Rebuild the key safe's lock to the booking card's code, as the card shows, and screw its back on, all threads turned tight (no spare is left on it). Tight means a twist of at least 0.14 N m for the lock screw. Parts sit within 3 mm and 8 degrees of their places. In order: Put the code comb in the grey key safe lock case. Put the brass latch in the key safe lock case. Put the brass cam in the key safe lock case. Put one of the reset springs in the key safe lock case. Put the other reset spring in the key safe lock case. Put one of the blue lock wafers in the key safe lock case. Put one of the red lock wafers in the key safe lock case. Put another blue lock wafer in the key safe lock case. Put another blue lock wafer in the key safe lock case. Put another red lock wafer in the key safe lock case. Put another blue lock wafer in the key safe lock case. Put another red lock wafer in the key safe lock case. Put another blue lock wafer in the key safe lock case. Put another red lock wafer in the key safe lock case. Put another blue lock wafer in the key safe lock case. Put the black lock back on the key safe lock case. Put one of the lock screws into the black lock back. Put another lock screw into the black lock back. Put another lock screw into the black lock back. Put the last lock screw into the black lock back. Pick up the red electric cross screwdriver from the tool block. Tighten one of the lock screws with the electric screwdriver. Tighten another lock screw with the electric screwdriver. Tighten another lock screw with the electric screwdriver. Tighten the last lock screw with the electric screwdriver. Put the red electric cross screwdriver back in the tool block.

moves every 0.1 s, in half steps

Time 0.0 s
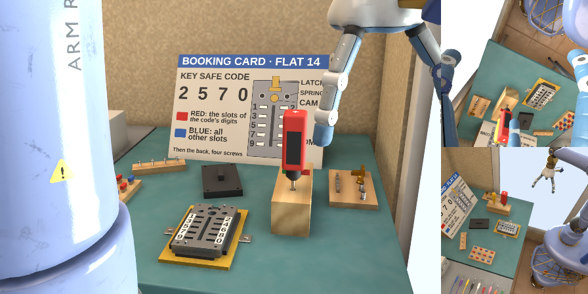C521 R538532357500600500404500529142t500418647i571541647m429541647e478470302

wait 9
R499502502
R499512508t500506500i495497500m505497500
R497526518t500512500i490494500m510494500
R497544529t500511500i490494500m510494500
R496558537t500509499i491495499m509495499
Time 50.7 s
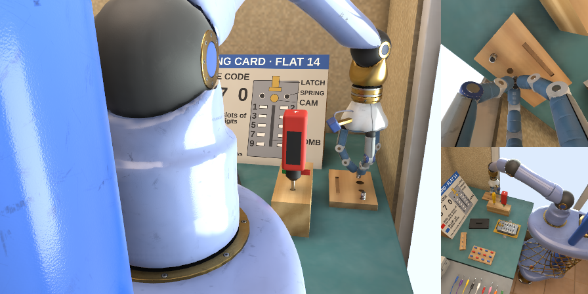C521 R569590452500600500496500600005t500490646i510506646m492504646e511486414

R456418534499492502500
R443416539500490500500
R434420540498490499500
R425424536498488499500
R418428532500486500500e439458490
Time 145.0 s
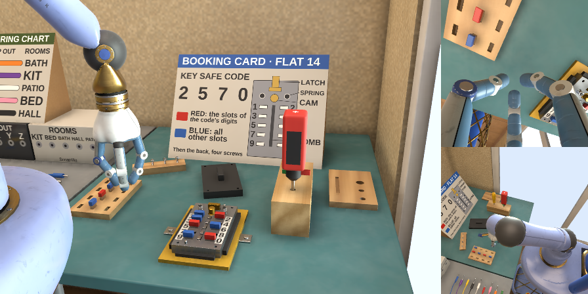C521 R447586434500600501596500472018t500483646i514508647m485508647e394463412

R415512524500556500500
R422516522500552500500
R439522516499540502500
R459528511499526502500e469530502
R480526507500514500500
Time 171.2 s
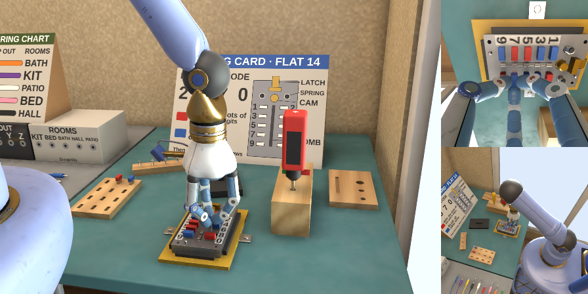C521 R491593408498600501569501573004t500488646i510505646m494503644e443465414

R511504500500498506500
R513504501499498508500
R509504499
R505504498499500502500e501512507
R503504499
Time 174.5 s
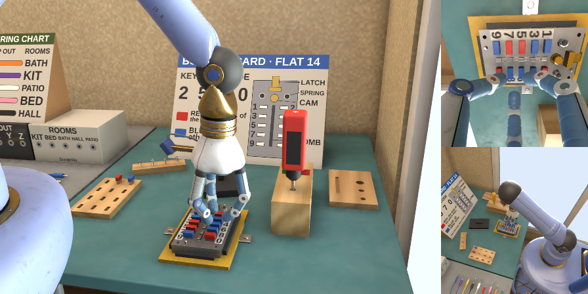C521 R493591410494600500572504570025t500480647i519511647m484509646e443468416

R503478568499540497500i499500500m498501501
R499484582501548498500
R501488587501552498500e461530527
R503494590499552497500
R502496591499552497500
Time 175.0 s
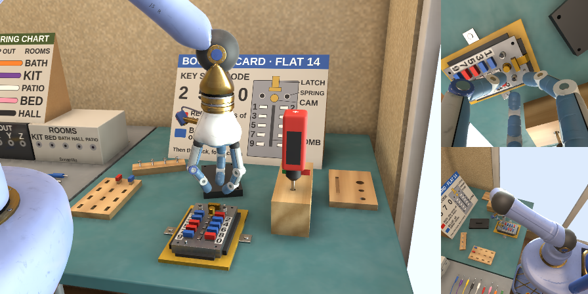C521 R494587429496600501592504538026t500479647i518511647m482510647e433474422

R502498591500554496500
R503500590502554496500
R503504590501554498500e487550523
R503508590499554497500e491556522
R501512587499552497500e496560520
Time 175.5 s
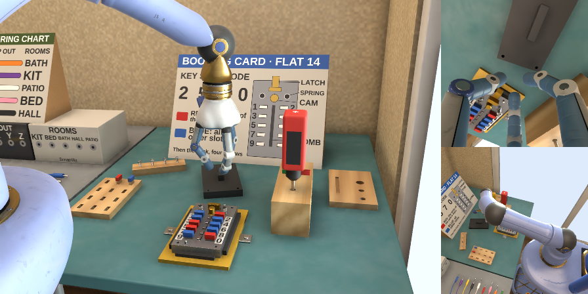C521 R495587455499600500599501485026t500479647i518511647m482510647e429486428

R503516579501548498500
R501524561501536498500
R501530541501524498500
R502526520503512499500
R502520505
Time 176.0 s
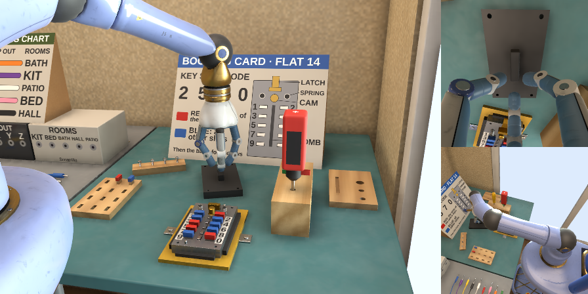C521 R495593469500600499591500458026t500479647i518511647m482510647e431498431

hold
R500504500
hold
hold
R501508498
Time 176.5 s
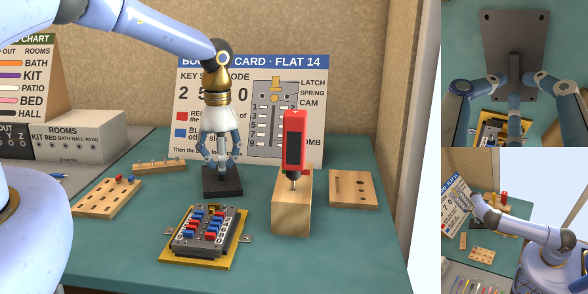C521 R495595469500600500591500458026t500479647i518511647m482510647e431499431

R500516496
R499520497
R500520500
R500516500
R501510498500502500500
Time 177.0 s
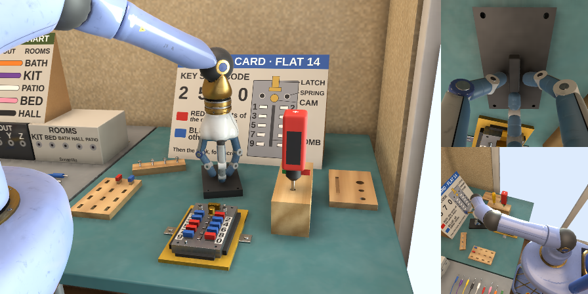C521 R495600469500600500591500457026t500479647i518511647m482510647e432501431

hold
hold
Rt500503500i498498500m503498500
Rt500506500i496497500m505497500
Ri496497500
Rt500506500i495497500m505497500
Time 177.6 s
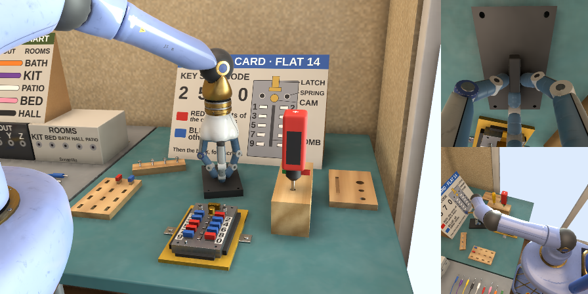C521 R495600469500600500590500457017t500484647i515508647m486508647e432502431

Rt500500499i495497500m505497500
Rt500503498i497498498m504498498
Rt500508496i491495494m509495494
Rt500514494i486492491m514492491
Rt500514493i484490490m515491490
Rt500513494
hold
Rt500512494
hold
R500498500
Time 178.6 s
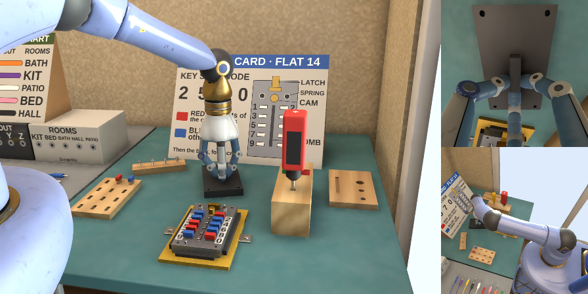C521 R495600469500600500590500457011t500487646i512508646m489507646e432502431

R500492500
R499484497
R498474488
R497468475500504500500
R494464452500508500500t500513494i484489490e476458495
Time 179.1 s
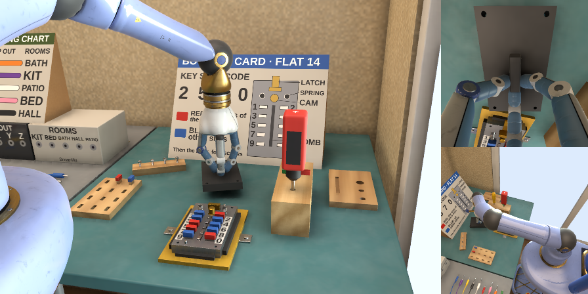C521 R494594465500600500589500455011t500487646i513508646m489506646e430497431

R491464432502510501500t500514493i483487488m516490490e469450492
R489466416503512499500
R489470405501516498500
R486474402500516500500
R487478400500516500500e486452481
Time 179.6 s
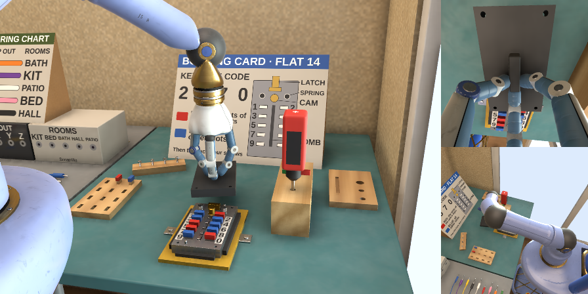C521 R491587442501600503583501444011t500486646i513507646m490506645e423482427

R488482398500516500500e490460483
R488486398500516500500e496464483
R488492402500516500500
R489500411500514500500
R491512432500512500500
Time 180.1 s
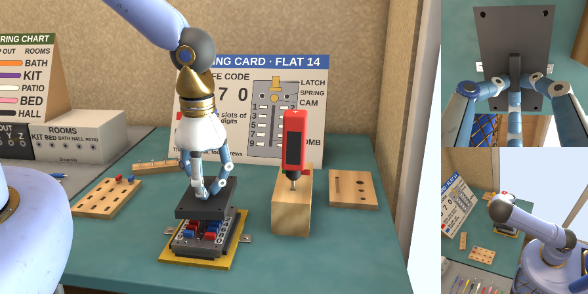C521 R488585419502600505575502434011t500486646i513507646m490506645e423472422

R494520452498508499500
R497522475
R499518491
hold
R500502500t500515492m515491491
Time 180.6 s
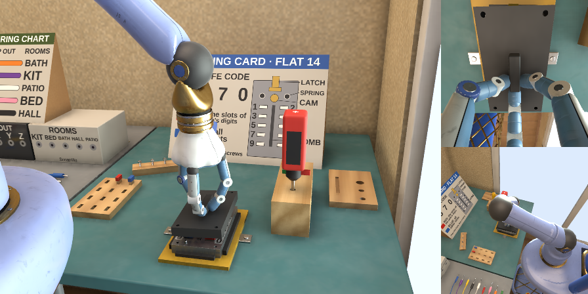C521 R487589413502600504573501432011t500486646i513507646m490506645e426473423

hold
hold
R500500500502500501500
R497502501502504505500
R498506499503506508500
R500508500e511512505
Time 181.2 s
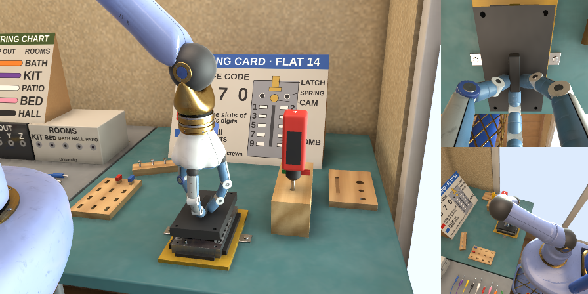C521 R487590413499600505571504430011t500486646i513507646m490506645e428473423

R500510500
R500510500
R500510500
R500510500
R500510500
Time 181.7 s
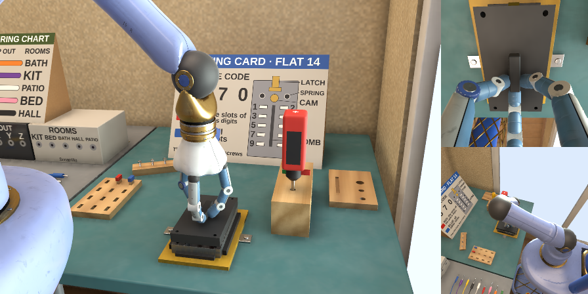C521 R487593413499600506571505430011t500487646i513507646m490506646e429476424

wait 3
R500500500t501511495i487490492m511493494
Rt500504498i495496497m504497498
Rt500499500i501500500m499500500
Rt500499500i501501500m499501500
Rt500498500i501501500m498501500
Rt500498500i502501500m498501500
Rt500494500i505502500m494503500
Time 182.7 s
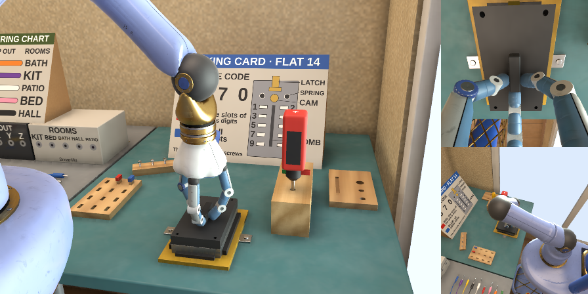C521 R487594413499600506571505430016t500484647i515509646m487508646e430476424

Ri505503500m494503500
Ri503502500m493504501
Rm494503501
hold
Rm496502501
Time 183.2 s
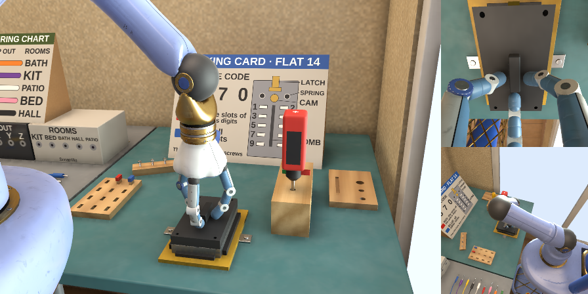C521 R487594413499600506571505430028t500478647i519511646m481511646e430476424

hold
hold
R500494500t500505500i496498500m502499501
R499484502m503498501
R498474510i496498500m504498500
R493468523500498500500t500501500i500499500m501499500
